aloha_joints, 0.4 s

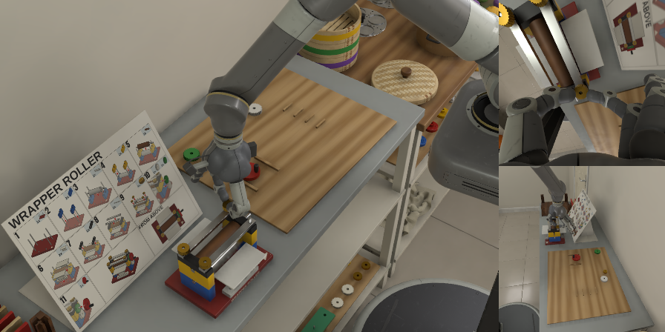R joints -29 44 2 99 -1 40 48, 539 322 143, -2 12 -99, 82 -57 -9, 17, tips 0 -23 158, 30 112 167, 0 18 159, -30 112 167. Torso joints 912. Base. Camera -48 1265 1397, 34 -61 -71, -88 -47 -2
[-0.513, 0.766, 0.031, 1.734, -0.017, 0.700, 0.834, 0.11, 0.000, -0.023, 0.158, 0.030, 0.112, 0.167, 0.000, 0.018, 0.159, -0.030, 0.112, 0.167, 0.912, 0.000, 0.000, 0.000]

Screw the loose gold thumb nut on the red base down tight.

[-0.690, 0.778, -0.194, 1.737, 0.237, 0.736, 1.514, 0.02, 0.000, -0.016, 0.155, 0.030, 0.104, 0.171, 0.000, 0.010, 0.156, -0.030, 0.104, 0.172, 0.912, 0.000, 0.000, 0.000]
